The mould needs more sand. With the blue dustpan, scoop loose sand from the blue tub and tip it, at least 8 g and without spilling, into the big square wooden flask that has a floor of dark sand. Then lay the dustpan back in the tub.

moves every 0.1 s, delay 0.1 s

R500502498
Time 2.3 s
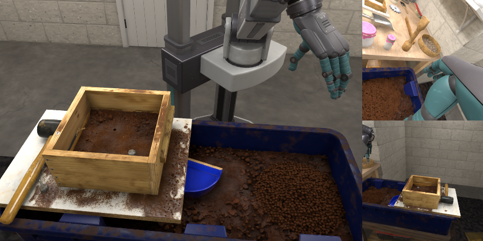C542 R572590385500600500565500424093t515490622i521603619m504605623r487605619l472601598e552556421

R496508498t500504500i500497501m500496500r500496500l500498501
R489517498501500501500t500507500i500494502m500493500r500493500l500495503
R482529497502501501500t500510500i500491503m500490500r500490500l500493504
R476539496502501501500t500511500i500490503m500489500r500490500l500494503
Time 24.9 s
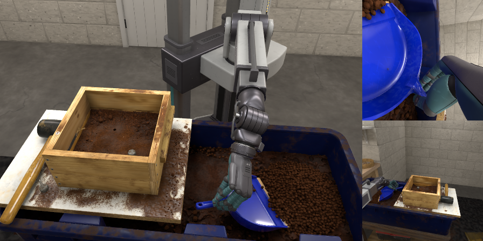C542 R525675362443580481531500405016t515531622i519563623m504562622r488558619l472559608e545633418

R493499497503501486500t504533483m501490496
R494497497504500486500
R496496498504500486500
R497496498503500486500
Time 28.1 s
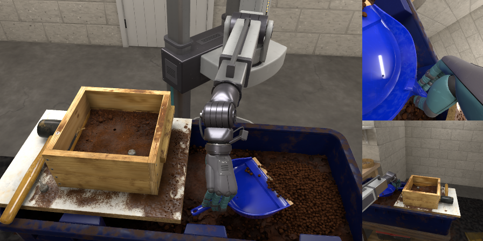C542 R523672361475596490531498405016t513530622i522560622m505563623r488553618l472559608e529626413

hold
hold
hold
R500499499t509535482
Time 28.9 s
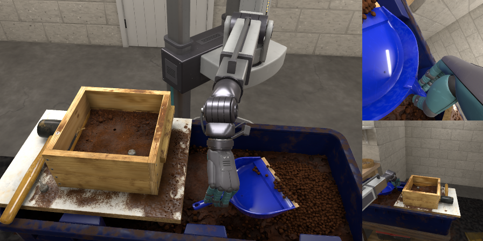C542 R525665363478597491529497404016t516530622i522561623m505562622r488552618l472559608e530618415

R492452512502505493500
R486452512502505493500
R481452513501504493500
R478453513501504494500t505534483i498479493m500492497
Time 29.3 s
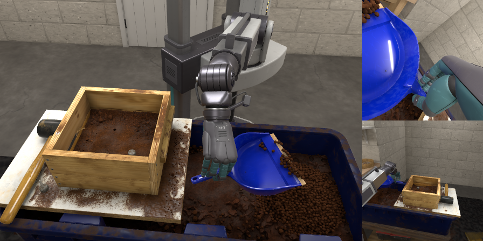C542 R521643369487599494521497402016t517530622i522561623m505562622r488552618l472559608e523599419

R476455514501505494500
R473456514501505494500
R468461515501505495500
R462467516501505496500
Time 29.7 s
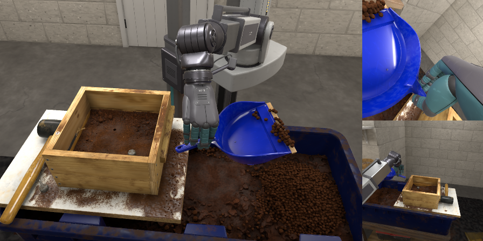C542 R510623375495600496514496401016t516530622i520561622m505561622r488552618l472559608e512583424

R456477517501505497500
R452486517501505498500
R450493517501505499500
R449497517500505500500
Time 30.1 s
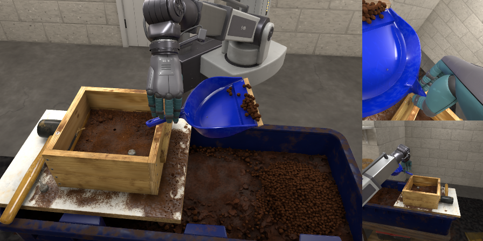C542 R490613383499600497506497400016t516530622i520561622m505561622r488552618l472559608e494575430

R449499517500505501500
R449500517501505502500t504534483i500480493
R449501517501505502500
R449501517501505502500
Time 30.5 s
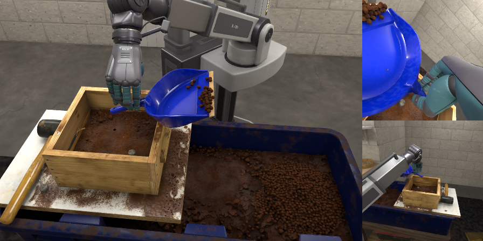C542 R467612391497600497499497400016t516531622i519563623m505562623r488552618l472559608e477574436

R449501517501505502500t503532485i501477493r500501500
R449501517501505503500
R449501516501505505500
R449501516501506506500t502531485r501500500
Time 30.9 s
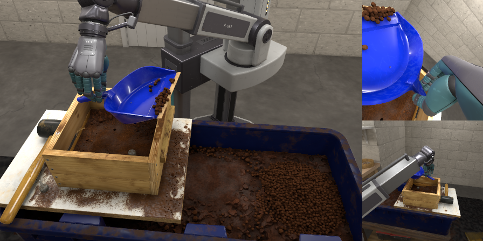C542 R444612399493600498491498400016t517532622i518563623m504562623r488552617l472559608e460573441

R450501516501505506500
R450501516502505506500t501532484r500501501
R451501516502505506500
R455501515502505506500
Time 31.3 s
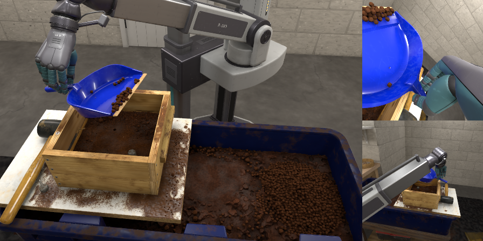C542 R421612407484599501484498401016t516531622i517563622m504562623r489552617l472559608e446573446

R464501511502504505500
R474501507501502504500
R487501503
hold
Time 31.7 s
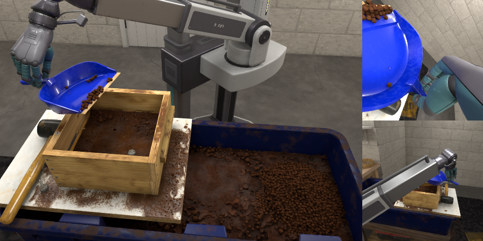C542 R406612412478597503480499402016t515531622i517563622m504562623r488552618l472559608e438573448

R500501498
R500501498
R500501498500501500500
Rt501532484m500492497
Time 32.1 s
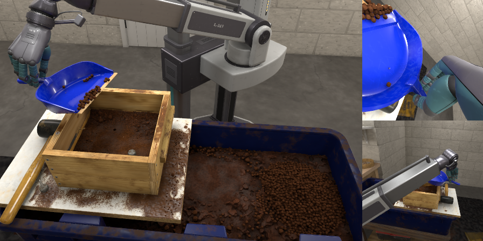C542 R406612412477597503479499402016t515531622i517563622m504562623r488552618l472559608e438573448

hold
hold
hold
hold
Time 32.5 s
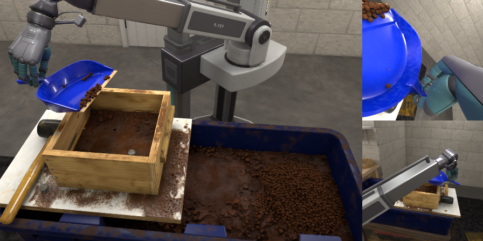C542 R406612412477597503479498402016t514531622i517562622m504562623r488553618l472559608e439573448

hold
hold
hold
hold
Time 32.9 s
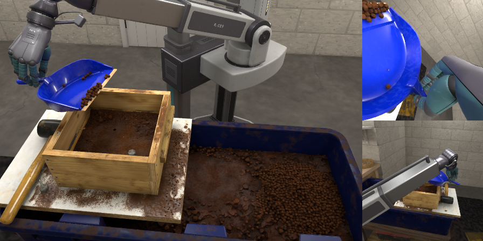C542 R406612412477597503479498402016t514531622i517562622m504562623r488553618l472559608e439573448

R502498498501500503500
R505495497503500507500
R508492496505500511500
R510489495505500514500
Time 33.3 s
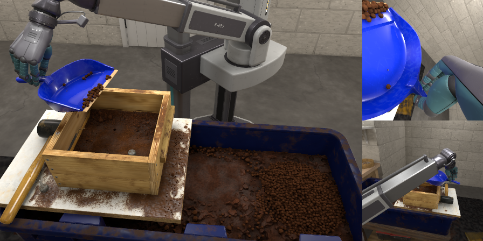C542 R407610412470595506479500402016t514531622i517562622m504562623r488553618l472559608e445571446

R511488494506500516500
R511488495506500516500
R511488495506500516500
R511489494506500517500
